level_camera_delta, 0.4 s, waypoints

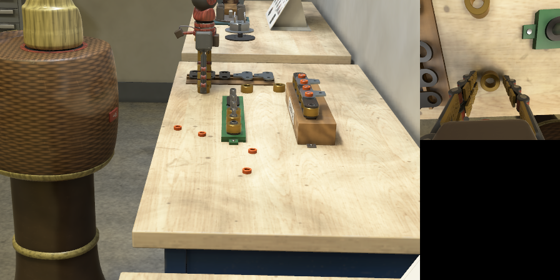R -12 597 2182, 0 100 0, -3 0 -100, 54. Base. Camera 623, 0 34 94, 100 -1 0

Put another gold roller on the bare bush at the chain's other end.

R500500500500500500476 B500500500
